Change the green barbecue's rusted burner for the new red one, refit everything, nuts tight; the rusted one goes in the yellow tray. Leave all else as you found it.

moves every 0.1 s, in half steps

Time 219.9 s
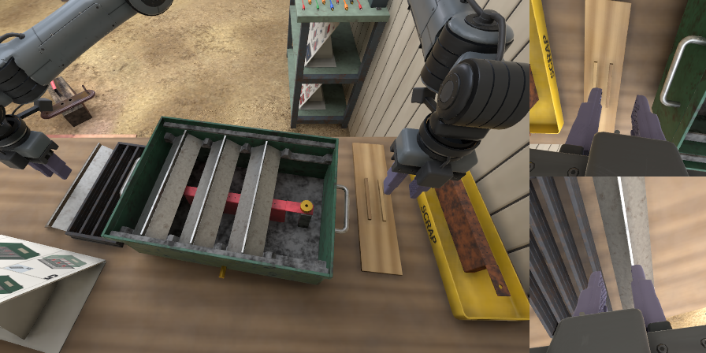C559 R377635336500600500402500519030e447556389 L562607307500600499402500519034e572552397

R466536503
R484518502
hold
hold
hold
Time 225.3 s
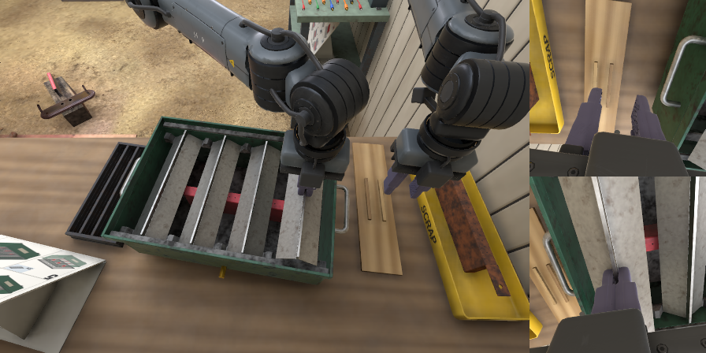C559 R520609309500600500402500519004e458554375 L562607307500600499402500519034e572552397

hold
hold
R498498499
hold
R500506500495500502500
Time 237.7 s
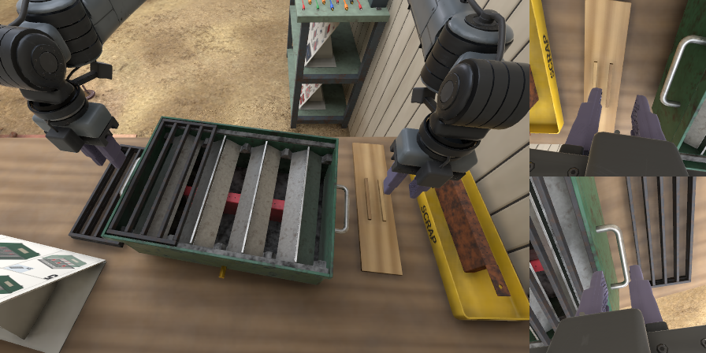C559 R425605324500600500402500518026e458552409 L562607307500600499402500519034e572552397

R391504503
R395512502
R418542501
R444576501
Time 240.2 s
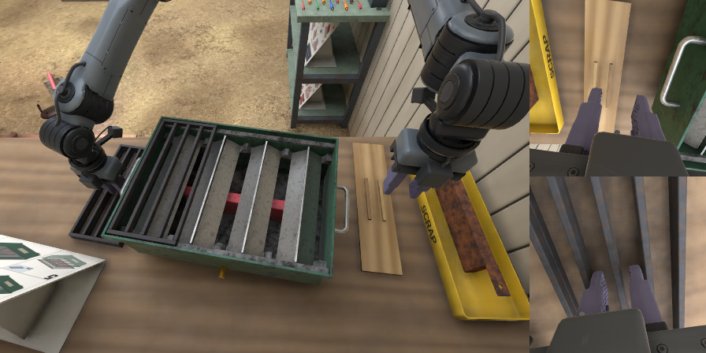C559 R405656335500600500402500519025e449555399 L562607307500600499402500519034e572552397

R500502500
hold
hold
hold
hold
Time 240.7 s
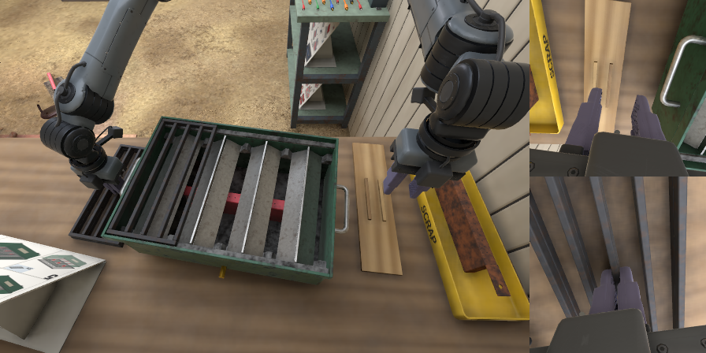C559 R404656336500600500402500519007e449555399 L562607307500600499402500519034e572552397

R500478500
R500452500
R497420497
R497394497
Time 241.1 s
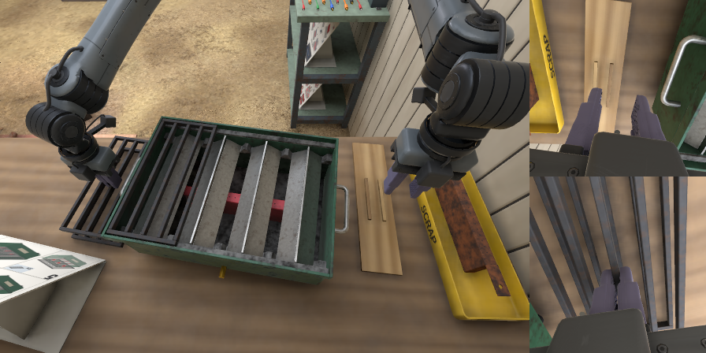C559 R405644336500600500402500519007e453554402 L562607307500600500402500519034e572552397

R497384497
R495386496
R497388490
R501390487
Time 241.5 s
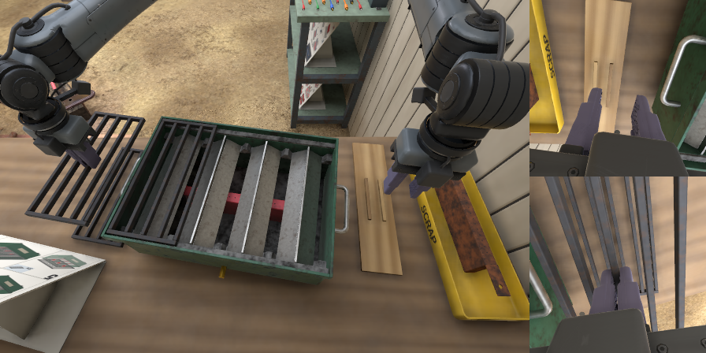C559 R405620335500600500402500519007e461553404 L562607307500600499402500519034e572552397

R522398483
R550414479e507494520
R579446476
R596474477
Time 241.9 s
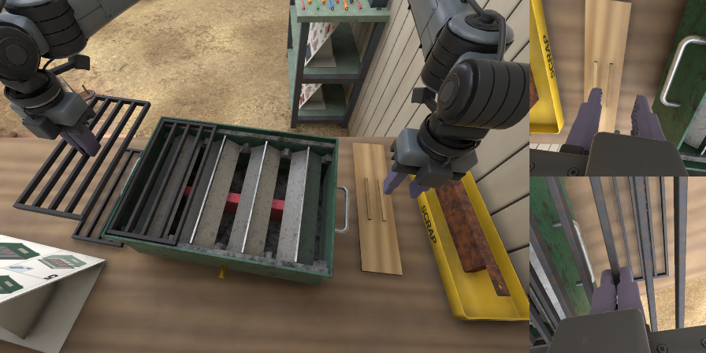C559 R418605330499600500402499520007e463551408 L562607307500600500402500519034e572552397

R602488477
R605492476
R606496474
R608496475
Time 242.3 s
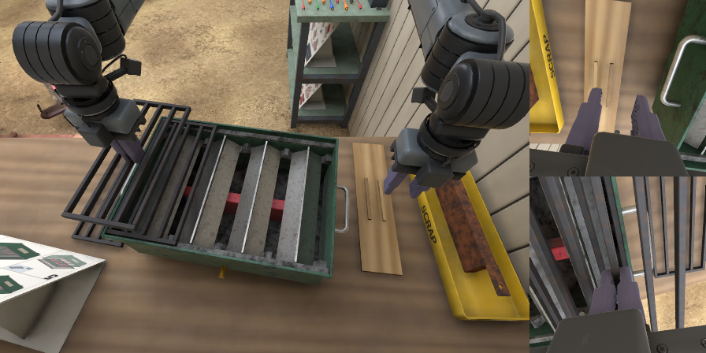C559 R441605326499600500402499520007e453550415 L562607307500600500402500519034e572552397

R608494475
R608494475
R607494477
R605494476
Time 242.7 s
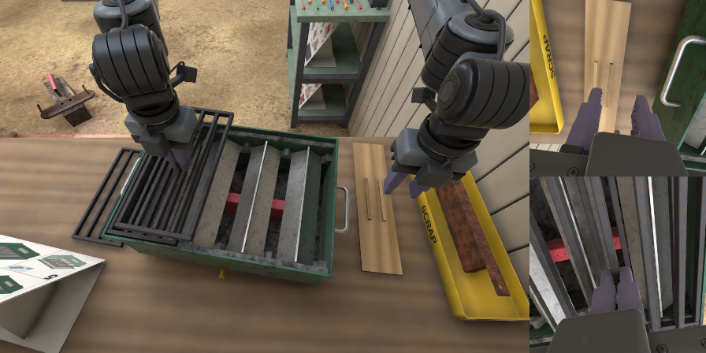C559 R465605321499600500402499520007e443552410 L562607307500600499402500519034e572552397

R608494475
R608492475
R608492475
R608494475
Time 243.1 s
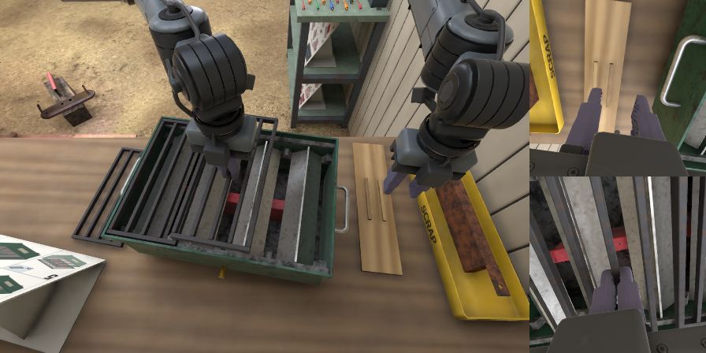C559 R485605317499600500402499520007e443555396 L562607307500600499402500519034e572552397

R608494473
R608494475
R603500475
R589510478
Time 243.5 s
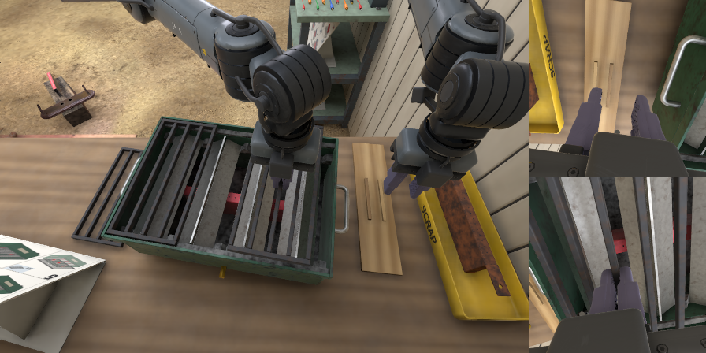C559 R511607311499600500402499519007e451555381 L562607307500600499402500519034e572552397

R555520486
R525526493
R508518497
hold
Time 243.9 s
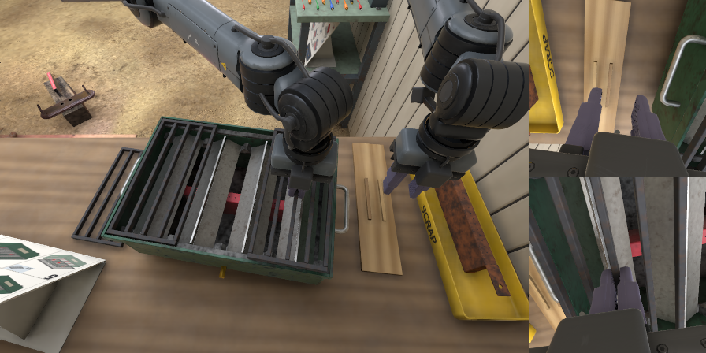C559 R516612310500600500402500519007e455555377 L562607307500600500402500519034e572552397

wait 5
R501494498
hold
hold
R501500498496498500500
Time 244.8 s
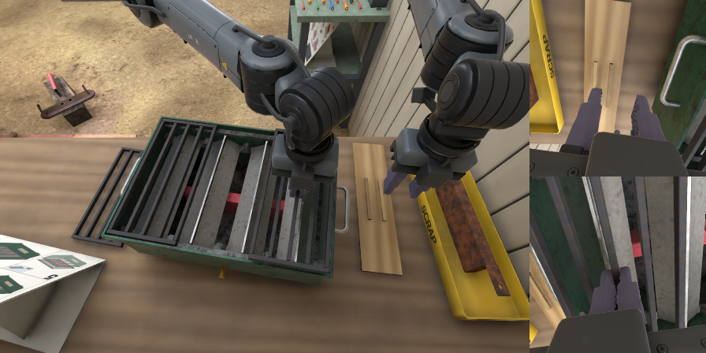C559 R516612310500600500402500519007e456555377 L562607307500600499402500519034e572552397

R500506500491498501500
R500504506493500501500
R503500510
R504502506503500499500
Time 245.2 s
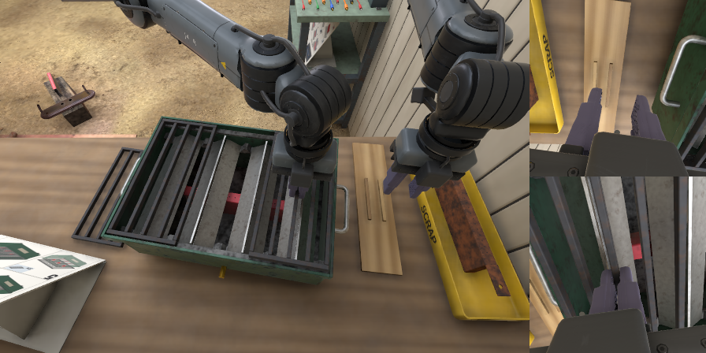C559 R517614311499600495402500519007e452555377 L562607307500600500402500519034e572552397

R502506501505498498500
R505508498507500499500
R508506497506500500500
R508500497
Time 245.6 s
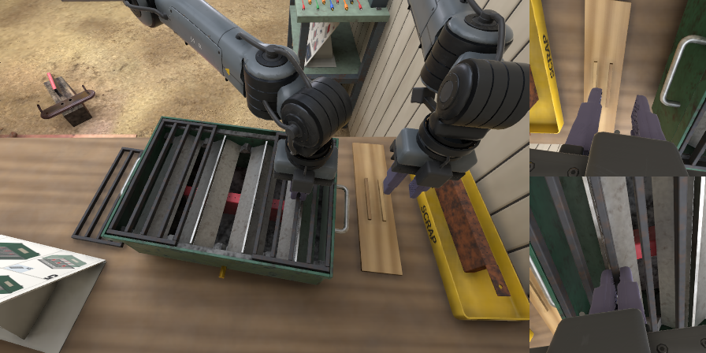C559 R518617311500600500402500518007e456555377 L562607307500600499402500519034e572552397

R503504497500500500519
R503504497
hold
R503502497
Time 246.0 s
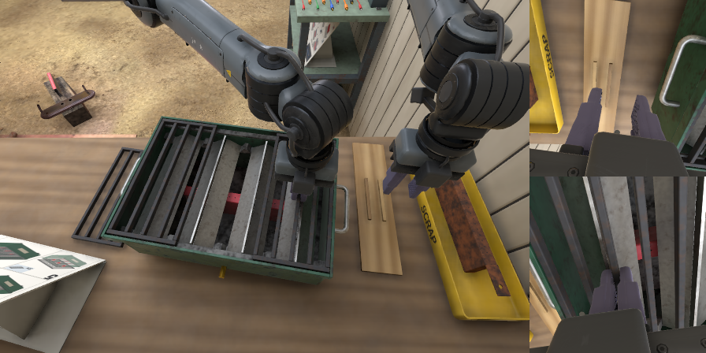C559 R518617311500600500402500518008e456554376 L561607307500600500402500519034e572552397

hold
R497502501500500500500
hold
hold
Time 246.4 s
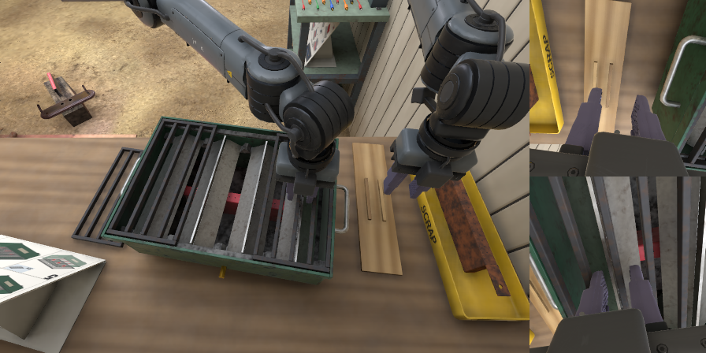C559 R518617310500600500402500518026e457554376 L562607307500600499402500519034e572552397

hold
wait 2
R498502504
hold
hold
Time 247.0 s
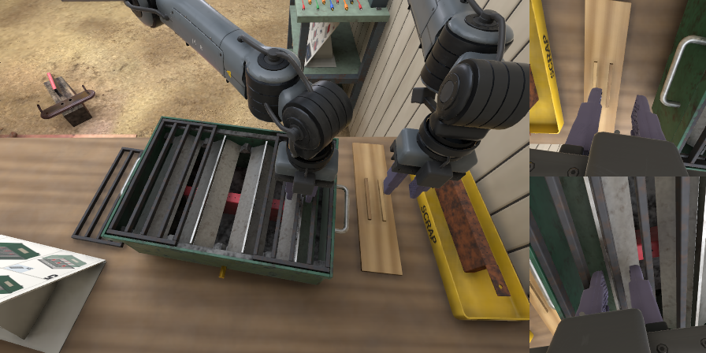C559 R518618311500600500402500518026e456555377 L562607307500600499402500519034e572552397

hold
R500476500
R496454500
R473444502
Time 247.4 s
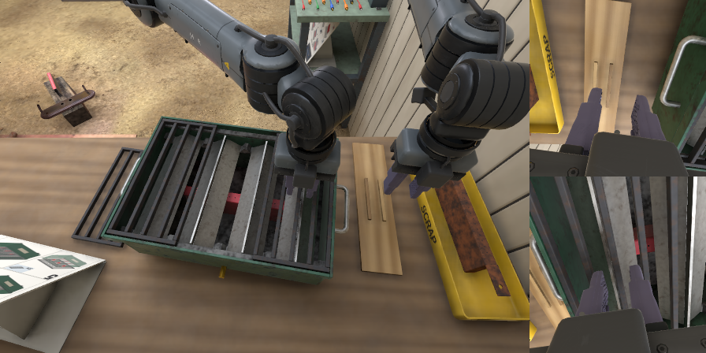C559 R517611311500600500402500518026e456555377 L562607307500600499402500519034e572552397

R448446507
R420466510
R402490512
R393500512
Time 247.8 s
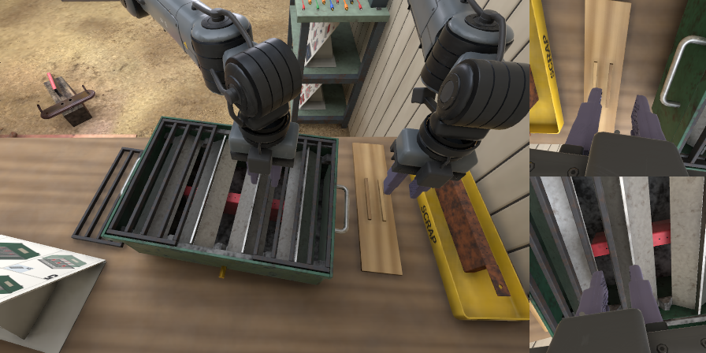C559 R498605313500600500402500518026e448556386 L562607307500600500402500519034e572552397

R393500512
R393500512 L500500500
R393500512
R393500512
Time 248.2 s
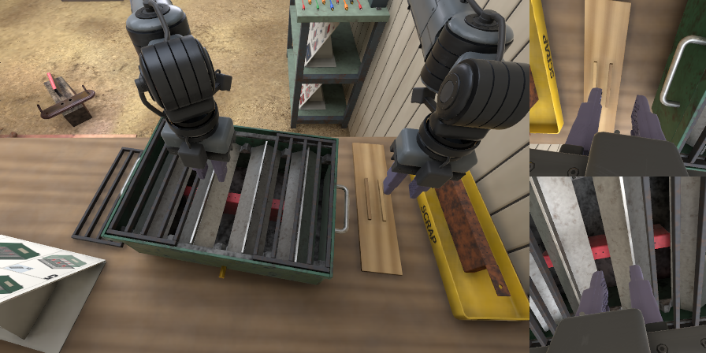C559 R477605316500600500402500518026e443554400 L562607307500600499402500519034e572552397

R394502511
R394500511
R396500511
R396500511
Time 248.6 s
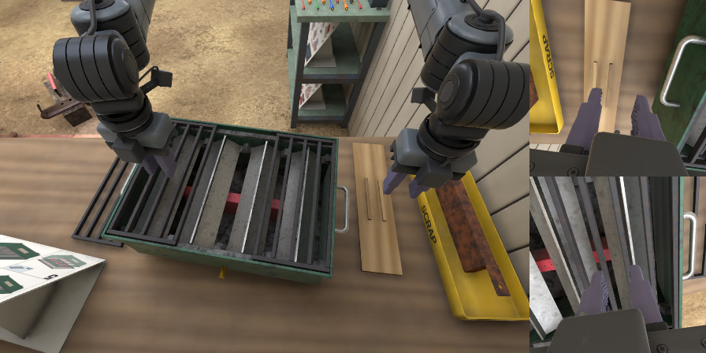C559 R450605319500600500402500518026e447553409 L562607307500600499402500519034e572552397

R395500509
R394500511
R394500511
R396500511
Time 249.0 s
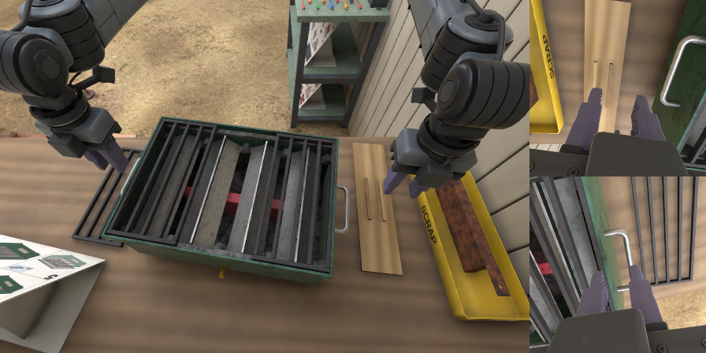C559 R427605322500600500402500518026e456552408 L562607307500600499402500519034e572552397

R395502509
R397512509
R406528509
R435558506
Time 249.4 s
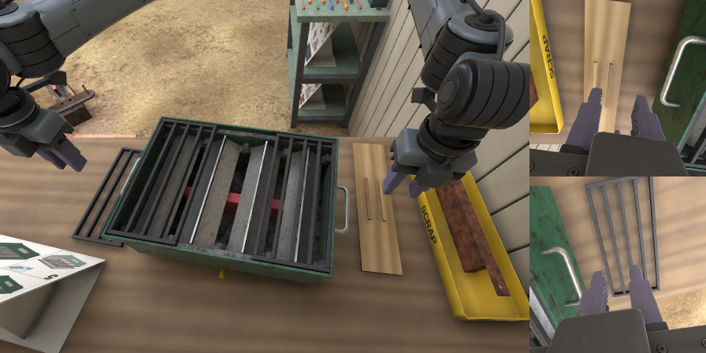C559 R407608324500600500402500518026e458554399 L562607307500600499402500519034e572552397

R465588501
R487604499
R497606497
R502604496
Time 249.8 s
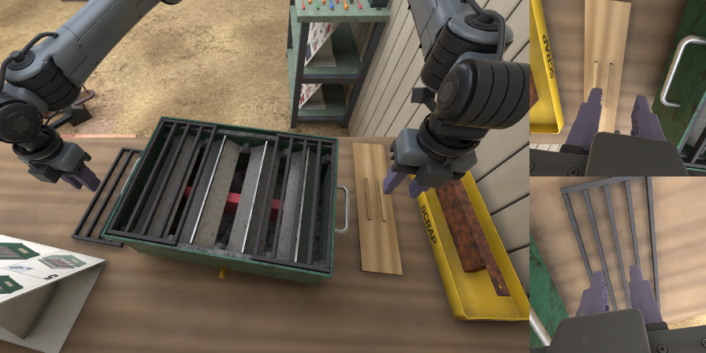C559 R402632325500600501402500518026e453555396 L562607307500600499402500519034e572552397

R502596496
R503574497
R503548499
R503524499
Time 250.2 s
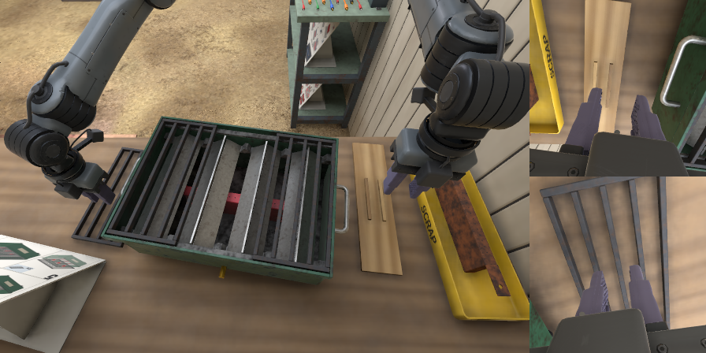C559 R402647325500600500402500518026e449555393 L562607307500600499402500519034e572552397

hold
hold
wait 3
R501500498
hold
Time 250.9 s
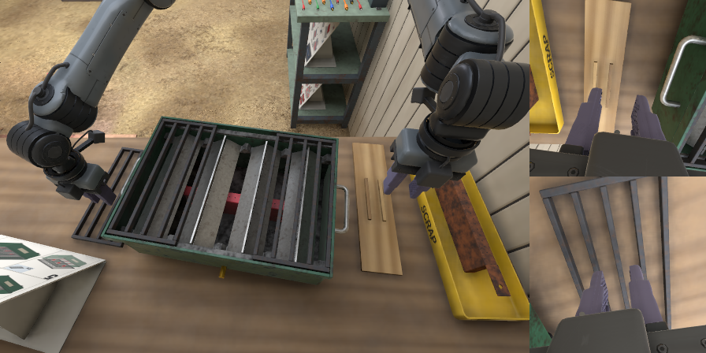C559 R402647324500600500402500518026e449555393 L562607307500600499402500519034e572552397

hold
hold
R503508514
R506516528
